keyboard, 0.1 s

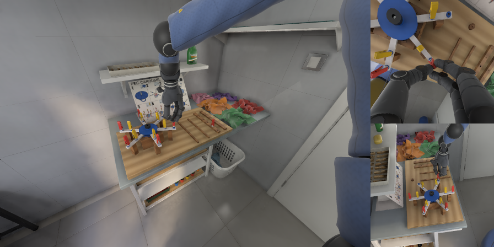R -58 348 541, 0 99 14, 60 -11 79, 0, tips 0 -9 175, 15 13 178, -15 2 175. Base. Head -10 35. Camera 516, 0 58 82, 100 0 0

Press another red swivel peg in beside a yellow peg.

> f2 w1
